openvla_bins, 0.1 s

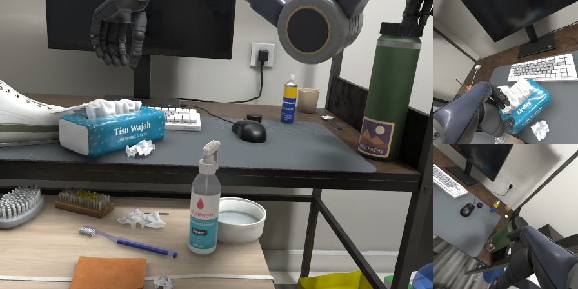R 358 -210 713, -7 95 30, -8 -30 95, 96, tips 15 -12 123, 21 106 124, 4 106 125, -13 107 122, -28 104 102. L -173 -161 800, -6 96 29, 69 25 -68, 25, tips 15 -26 124, 21 -66 125, 4 -67 125, -12 -68 122, -28 -70 109. Camera 1029, 7 -95 -30

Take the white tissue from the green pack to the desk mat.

128 128 128 128 128 128 255 128 128 128 128 128 128 128 128 128 128 128 128 128 128 128 117 127 140 129 118 126 64 128 131 129 128 126 129 128 128 128 128 128 128 128 128 128
